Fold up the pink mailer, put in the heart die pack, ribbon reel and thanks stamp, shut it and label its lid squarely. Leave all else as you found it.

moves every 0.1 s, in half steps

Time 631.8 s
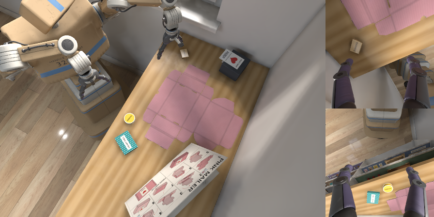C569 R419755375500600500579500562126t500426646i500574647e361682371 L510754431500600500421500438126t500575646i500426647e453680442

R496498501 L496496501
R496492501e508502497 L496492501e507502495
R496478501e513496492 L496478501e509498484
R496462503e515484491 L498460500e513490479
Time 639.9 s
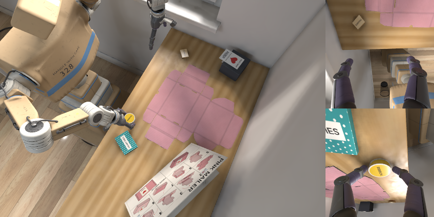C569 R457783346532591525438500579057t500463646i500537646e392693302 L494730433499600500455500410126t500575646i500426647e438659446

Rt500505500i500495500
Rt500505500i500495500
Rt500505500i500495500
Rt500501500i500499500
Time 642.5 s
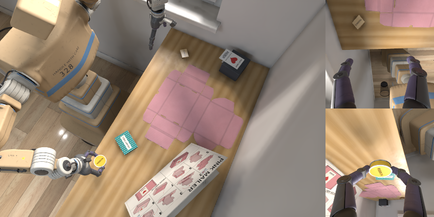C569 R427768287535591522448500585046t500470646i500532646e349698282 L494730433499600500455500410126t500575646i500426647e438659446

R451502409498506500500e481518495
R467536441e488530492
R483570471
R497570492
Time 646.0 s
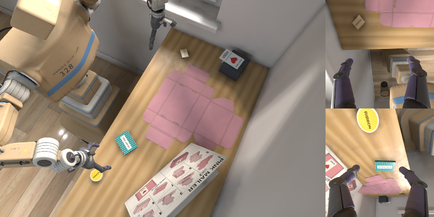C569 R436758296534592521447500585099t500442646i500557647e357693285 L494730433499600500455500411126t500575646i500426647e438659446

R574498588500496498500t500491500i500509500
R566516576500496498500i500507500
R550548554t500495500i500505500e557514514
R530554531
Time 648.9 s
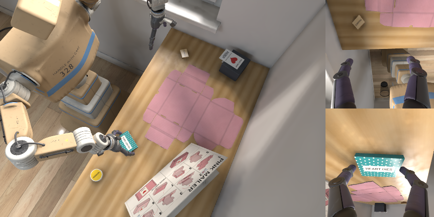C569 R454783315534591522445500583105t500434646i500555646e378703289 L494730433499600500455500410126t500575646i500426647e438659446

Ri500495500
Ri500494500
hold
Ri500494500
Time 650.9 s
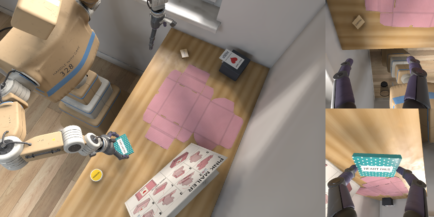C569 R450769307537591517457501590093t500439646i500548646e370697287 L494730433499600500455500411126t500575646i500426647e438659446

R456494410500546500500
R453494407500548500500
R454496411500546502500
R456496410500546502500
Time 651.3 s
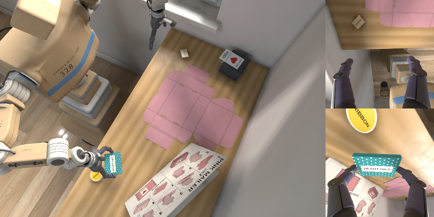C569 R441768287541591505489499599093t500439646i500548646e359699283 L494730433499600500455500410126t500575646i500426647e438659446

R455494408498546500500
R453494409498546500500
R453494409498548500500e477500498
R456494410498548500500
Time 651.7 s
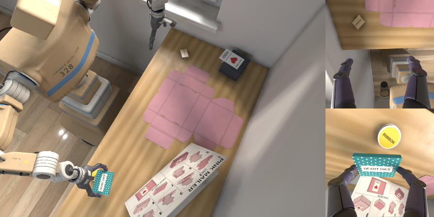C569 R434768270540591493518499598093t500439646i500548646e351700282 L494730433499600500455500410126t500575646i500426647e438659446

R458494412498546500500
R459506418498542500500
R475540448498528500500
R489570482
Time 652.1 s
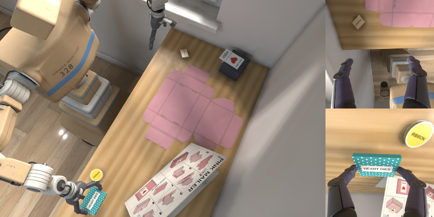C569 R425771250536591481548500587093t500439646i500548646e349703281 L494730433499600500455500410126t500575646i500426647e438659446

R498568498
R498544502
R499518504
R499504504
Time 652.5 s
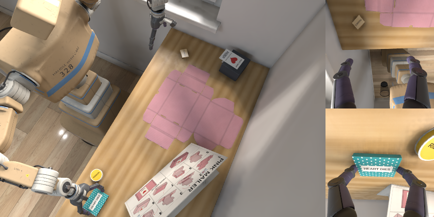C569 R425782250535591480549500587093t500439646i500548646e349707280 L494730433499600500455500410126t500575646i500426647e438659446

hold
hold
Rt500513501i500482499 L521478482483504485500
R499490504t500504501i500494500 L542456462466508469500
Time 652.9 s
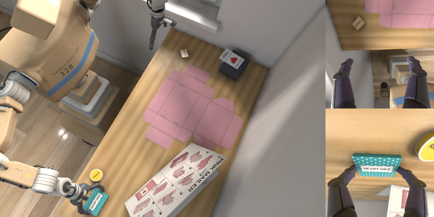C569 R425783250535591480549500587093t500438646i500548646e349707280 L496729432503600496455498411126t500575646i500426647e437659446

R495458505t500499500i500501500 L553444454459512463500
R493422507t500497500i500503500 L555442454459512461500
R492398510t500496500i500504500e497458509 L557444453457512461500
R493396517t500500501i500505500e502452512 L556444451457510461500e495500497
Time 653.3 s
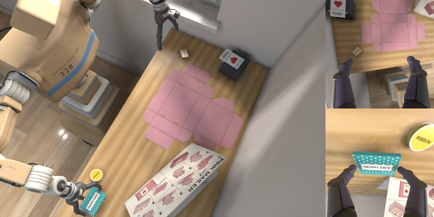C569 R424773250536591480549500587099t500435646i500551646e348703281 L506719422524593472447488416126t500575646i500426647e433657448

R503418538t500495500i500512500 L556444451457510461500
R517450562t500499500i500508500 L554446450457512461500
R533476582500500500500t500497500i500510500e524476508 L557448453457510461500
R542490598500498498500t500501500e532476511 L558448451456510459500e527514493
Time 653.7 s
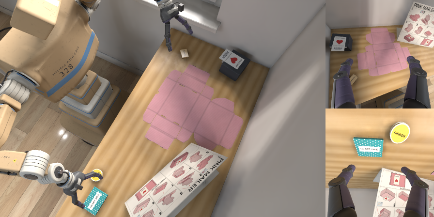C569 R426759259536591480549500587112t500432646i500561647e349696283 L519707411543571444436480426126t500575646i500426647e435657448

R545500604500498498500t500499500i500506500e541470513 L556448451456510459500e536524486
R545502606500498498500t500499500i500504500e550470518 L556448450457512461500e545530488
R545502604500498498500e558472520 L556448451457510461500e552532497
R545502606t500499500i500502500 L558448451457510461500e558540494
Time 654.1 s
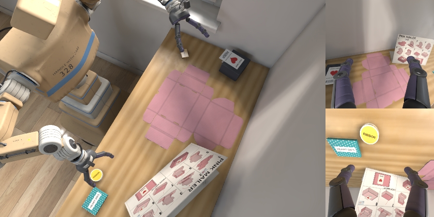C569 R436759282537590479548501588122t500430646i500569647e359690286 L533695398554534423424479438126t500575646i500426647e443662447

R545502608500498498500t500499500 L560446449456510459500e567552490
R545502606t500498500i500501500 L560448451456510459500e570566484
R545500606502498498500i500501500 L558450449454510459500e570578482
R544500602502496498500t500498500i500502500 L556452448457512461500e569586488
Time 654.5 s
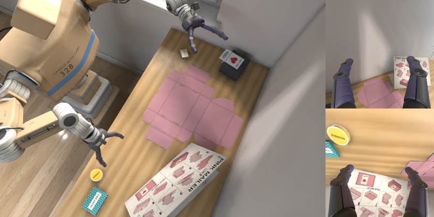C569 R446760304539590478548501588126t500428646i500571647e374685294 L546683387552494415415486449126t500575646i500426647e455673444

R541500596t500499500 L552454450459512463500e568594496
R538500591500498498500e567480559 L547456453462510466500e571602510
R539502593t500499500i500501500e565478570 L533466468469506475500e555588515
R541500596499498496500e566484576 L512480490481502487500e530550511
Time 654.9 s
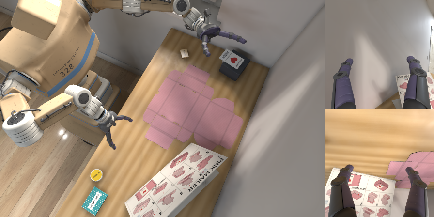C569 R455761324540589479546501589126t500427646i500573646e388680307 L556675378541464416409494459126t500575646i500426647e468691446

R542500602t500499500i500501500e567494580
R542502602499498496500t500499500
R532502576
R515498538
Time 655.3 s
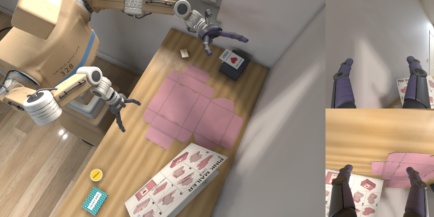C569 R463762343542588478546501589126t500425646i500574646e400679323 L557674378540460417409495459126t500575646i500426647e469693446

L494498499
hold
R498498498
R498498500
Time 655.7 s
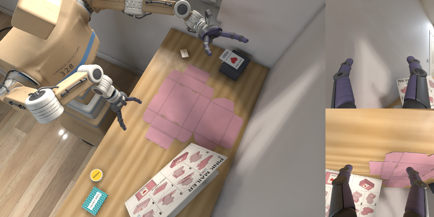C569 R464762344542588479545500589126t500425646i500574646e401679323 L556674378540460418409495459126t500575646i500426647e469693446

hold
L492498501
L490496502
hold
hold
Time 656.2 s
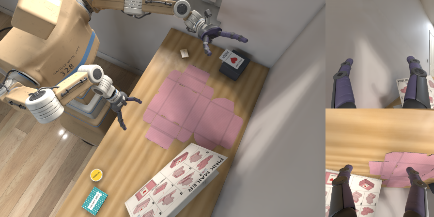C569 R464762344542588479545500589126t500425646i500574646e401680323 L556674378540460417409495459126t500575646i500426647e469692445

hold
hold
L496498503502498500500
L501498506504496497500
L506498513505494495500
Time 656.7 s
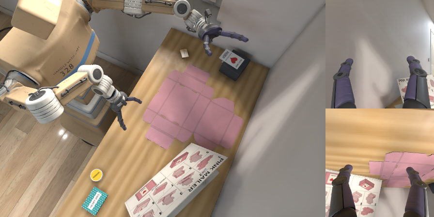C569 R464761344542588479545500589126t500425646i500574646e401680323 L557674378541461418410496457126t500575646i500426647e469692445

L512500520509492492500
L517500525513488492500e507508503
L519498529514486489500e504510499
L522494535518484485500e506512501
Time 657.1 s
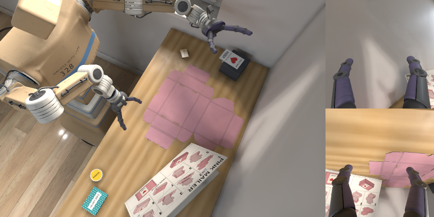C569 R464762344542588479545500589126t500425646i500574646e401680323 L562674384545466418414507450126t500575646i500426647e469692446

L525492538519482482500e509512506
L526484542521480480500e508510509
L524480545524478477500e507510507
L520474543526476475500e505506503
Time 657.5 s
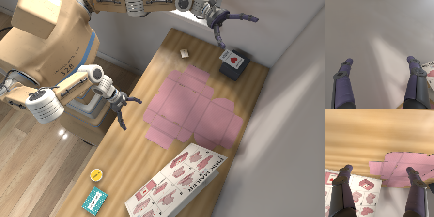C569 R464762344542588479545500589126t500425646i500574646e401680323 L568672393552472419424528441126t500575646i500426647e470693447

L516464542529476470500e505508505
L509456537531478466500e507508507
L501452528534480464500e508508509
L491448518536480463500e507508503
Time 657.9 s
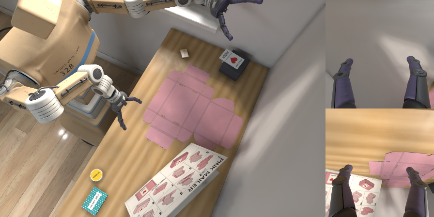C569 R464761344542588479545500589126t500425646i500574646e401679323 L571663400559478422444558441126t500575646i500426647e470694447

L482446503540482461500e505508503
L471448487541486458500e505506503
L461452472543490458500e507502503
L451464454545494458500e502506500
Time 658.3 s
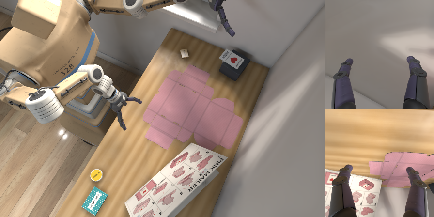C569 R464761344542588479545500589126t500425646i500574646e401680323 L566653396561485422469586460126t500575646i500426647e470694446

L445478439549498457500e500506498
L440496425552500458500e502506498
L437516418552502462500e504506497
L433538410557506464500e499508494
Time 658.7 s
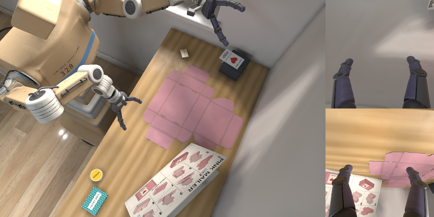C569 R464761344542588479545500589126t500425646i500574646e401679323 L556653382559497419493599491126t500575646i500426647e470696444

L435560410559508467500e497506492
L438580413560510471500e495508493
L441604421562510473500e499508492
L447620432561510477500e499508492
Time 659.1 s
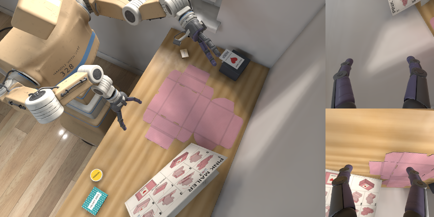C569 R464761344542588479545500589126t500425646i500574646e401680323 L543674362556524420517591539126t500575646i500426647e469699441

L456630449562510481500e496506489
L461640464562508483500e496508489
L466644482560506485500e498510488
L473646499559506490500e496510489
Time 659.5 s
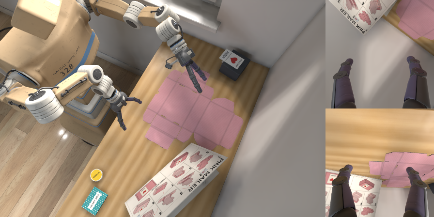C569 R464762344542588479545500589126t500425646i500574646e401680323 L536704355557549434528564571126t500575646i500426647e469703439

L482636513557504492500e491508485
L486634527555502492500e494510487
L490620536552500493500e494512487
L494606546548500494500e494510489
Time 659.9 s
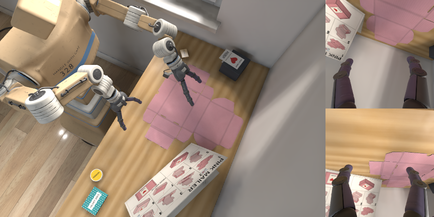C569 R464761344542588479545500589126t500425646i500574646e401679323 L535731361559567456532531590126t500575646i500426647e469706438

L495598550544498494500e494508489
L497582551540498495500e494508489
L497568551534498498500e496506489
L498556547530498499500e494508489
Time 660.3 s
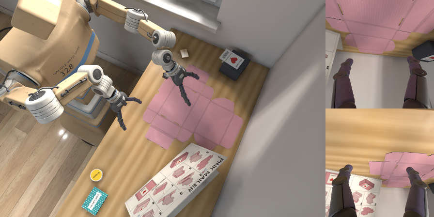C569 R464761344542588479545500589126t500425646i500574646e401680323 L535749371562575476531505595126t500575646i500426647e468709436

L499542541524496498500e494506489
L498532533520498497500e494504491
L496520525514498498500e497504492
L497510517508498499500e495502495
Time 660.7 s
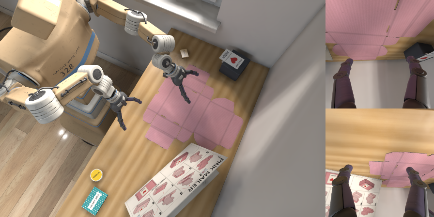C569 R464761344542588479545500589126t500425646i500574646e401680323 L536755377563576486529493595126t500575646i500426647e468710436

L495504509
hold
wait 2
Rt500499500i500501500
Rt500493497i500507497
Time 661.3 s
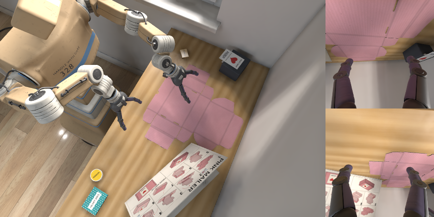C569 R464762344542588479545500589126t500424646i500575646e401680323 L536756377563576487529492595126t500575646i500426647e468711436

Rt500484490i500517491
Rt500478484i500524485
Rt500480484i500521485
Ri500513490
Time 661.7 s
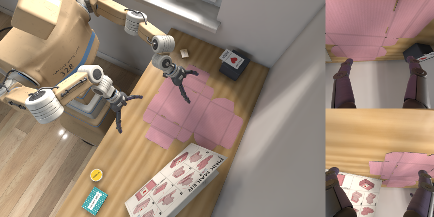C569 R464762344542588479545500589126t500400629i500598632e401680323 L536756377563576487529492595126t500575646i500426647e468711436

Rt500496496
hold
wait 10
L481514522504516499500
L468530540506530499500
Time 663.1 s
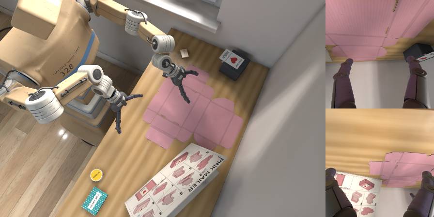C569 R463762344542588479545500589126t500399627i500602629e401680323 L535756378563576485533491594126t500575646i500426647e470712438

L463540553507534503500e552534588
L457548556504524524500e533490571
L455560555506512544500e518468544
L466574538503504542500e508484523
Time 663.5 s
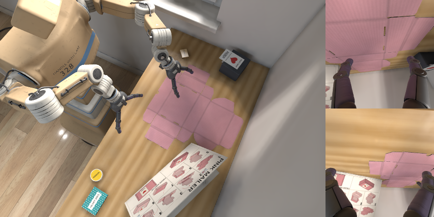C569 R464761344542588479545500589126t500399627i500602629e401679323 L526767388549584478549494587126t500575646i500426647e477714453

L480584524503500528500e504508511
L490572512e503518506
L493552507e500518502
L494524503
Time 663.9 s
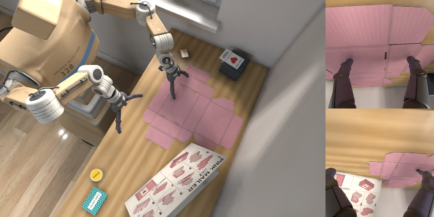C569 R464762344542588479545500589126t500399627i500602629e401680323 L524783392538590479550499587126t500575646i500426647e478717456

L496502501
hold
hold
L496506501
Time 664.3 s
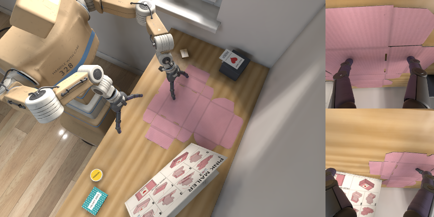C569 R464762344542588479545500589126t500399627i500602629e401679323 L524783392538590478550500587126t500575646i500426646e478717456

L494508501500502502500
L483508509503500504500
L469508518505498507500e501490506
L452508527508498513500t500498501i500502501e501476506
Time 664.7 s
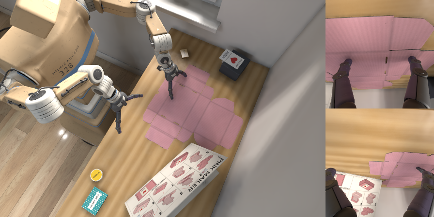C569 R464762344542588479545500589126t500399627i500602629e401679323 L521783393537591479549500587126t500577645i500424646e479716457

L441506535511496518500e499474506
L435506536512496520500t500496502i500504502e500476502
Re502504502 L435504536509496519500t500495502i500505502e499474506
L437504535509496517500e500474510
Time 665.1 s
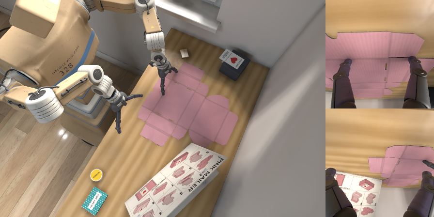C569 R464762344542588479545500589126t500399627i500602629e401679323 L508783400525596486547500588126t500577645i500423646e479709459

L437504533509496515500t500494502i500506502e500474512
L436504528506498513500e497470509
L434504520t500494502i500507502e497472507
L435504511503500506500t500493503i500507503e493472497
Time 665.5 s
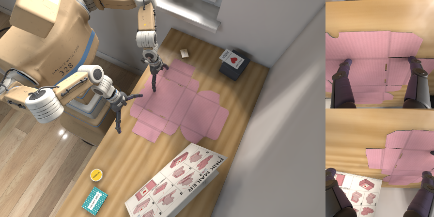C569 R464761344542588479545500589126t500399627i500602629e401679323 L496783404520598490545500589126t500577645i500424645e479703462

L435504501i500508503e492478489
L437506491t500492503e488478478
L442506482i500508503e487482470
L450506482t500492503i500507503e487484470
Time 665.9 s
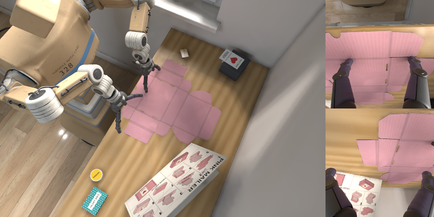C569 R464761344542588479545500589126t500399627i500602629e401679323 L485783402519598490544501590126t500576645i500426646e476697459

L461506485t500492503e487486472
L474506490t500491503e490490479
hold
hold
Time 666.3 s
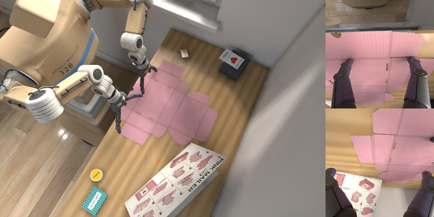C569 R464762344542588479545500589126t500399627i500602629e401679323 L482783400519598490544501590126t500575646i500426647e474694456

hold
L492482501502510500500t500495502i500504501
R502502502500500502500 L490458502501520496500t500493501i500506500
R526524512506500511500 L490452504500542486500t500492502i500512503
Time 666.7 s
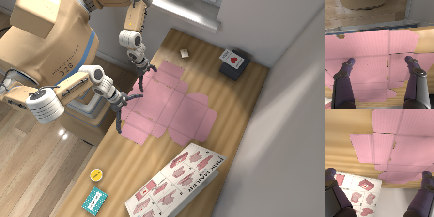C569 R464762344541589479545500589126t500399627i500602629e401679324 L481778400520597489553499585120t500569647i500432648e474692457

R554550521510500521500 L485460509499562480500t500486503i500522504
R570564526512500522500 L486470511498574478500t500500499i500500499
R565570525512500520500 L486474511498576478500t500502499i500500499e502480544
R542576517508500513500 L486474511498576478500t500494500i500510500e500482549
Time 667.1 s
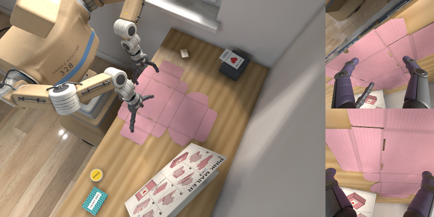C569 R477777350525596486546500589126t500399627i500602629e412691334 L478773402526593475588488547108t500565648i500440649e474686465

R518578509503500506500 L483472509498576476500t500498498i500498497
R502562502 L483472509498576476500t500498498i500497497
R498542500 L483472509498578476500t500499499i500497499
R498518498 L485474509500578478500t500488501i500515501
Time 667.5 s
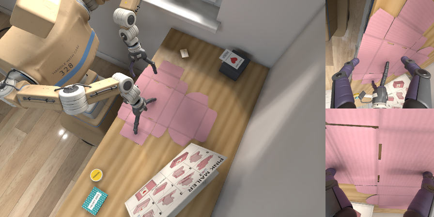C569 R479788350524596487546501589126t500399627i500603628e416701338 L476768403524589462597475502102t500560647i500441647e474685477

L487474508500578478500t500495499i500503499
L487474508498576478500t500497499i500501499
L487476508498572478500t500502499i500499499e498512557
Rt500501500 L490484504500546486500t500494500i500512500
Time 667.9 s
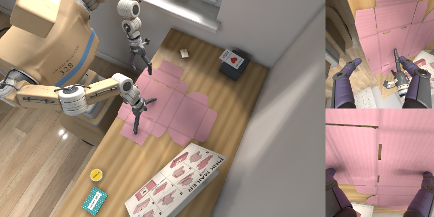C569 R479788350525596488546500589126t500398626i500603628e415701337 L473762405514586450576459450089t500554646i500448647e474687490

Ri500499501 L496492499499520494500t500499500i500503500
Lt500501500i500497500
L498498500
R494504501500500502500i500498502 L496498501t500497500i500500499
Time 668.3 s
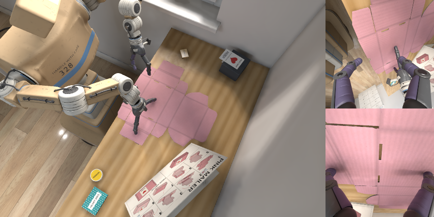C569 R479788350525596488546500589126t500399626i500604627e416701337 L473762405512585449574458447087t500553646i500449647e474688492

R481504507504500510500 L486506498t500495500i500509500
R466504514507498517500i500497502 L475516494t500495500i500503500
R456504518510498523500 L466520494t500496500i500504500
R456504516510498523500t500499500i500496503 L466520494t500493496i500504496
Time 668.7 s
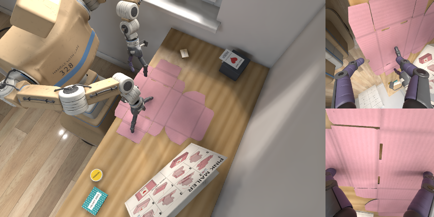C569 R473788353514599493546500589126t500399626i500603628e416701337 L468766404512585449574458447075t500547646i500455647e475688489

R467504510507498515500 L466522494t500492494
L468522493t500493492i500505493
R490504502 L466520494t500495493i500505493
L466520494t500494492i500510488
